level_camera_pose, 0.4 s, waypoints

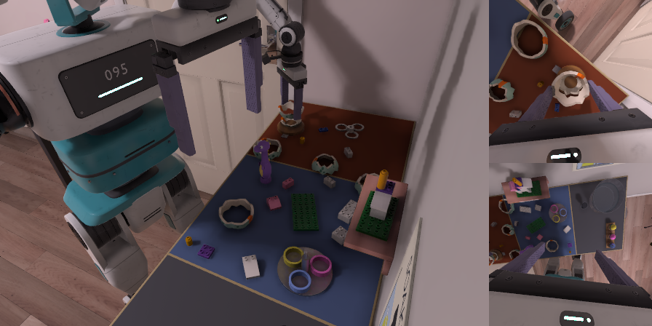R -52 261 417, 0 100 0, -68 0 -73, 128. L 118 594 1007, 0 100 0, -33 0 94, 88. Base. Camera 1472, -5 63 77, 100 8 0
R487565354500600500432500427128 L529648502500600500467500594088 B500500500

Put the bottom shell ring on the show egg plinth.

L529649502500600500469500595085
